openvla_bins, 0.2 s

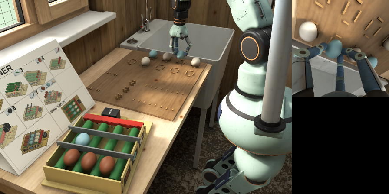R 166 -238 1430, 0 84 54, -91 -23 35, 29, tips 0 -46 147, 9 5 147, -10 5 147. Base. Camera 650, 0 -84 -55

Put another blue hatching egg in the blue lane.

121 129 111 128 127 128 26 128 128 128 128 128 128 128 128 128 128 128 128
